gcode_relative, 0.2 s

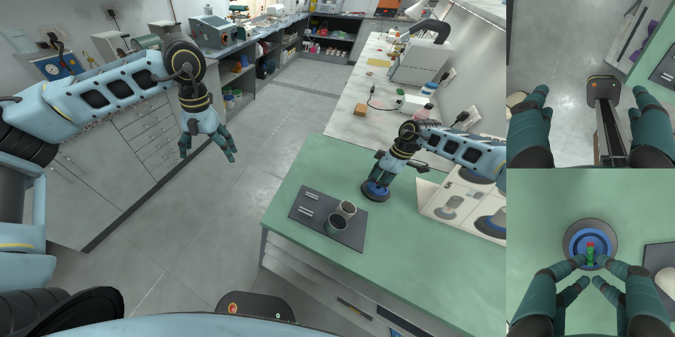R 567 -406 65, -2 0 -100, -88 47 2, 11, tips 19 -13 130, 19 14 130, -19 9 131, -19 -9 131. L 451 169 257, 0 0 -100, 0 -100 0, 112, tips 19 66 131, 19 -66 131, -19 -66 131, -19 66 131. Base. Camera 132 9 577, 65 8 -76, 12 -99 0

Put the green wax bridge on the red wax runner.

T1 G91 G1 X0.0 Y0.0 Z0.0 A0.0 B0.0 C0.0 S15.3
T1 M100 (index) 0.0 -1.5 -0.1
T1 M100 (middle) 0.0 4.0 -0.1
T1 M100 (ring) 0.0 -5.0 -0.2
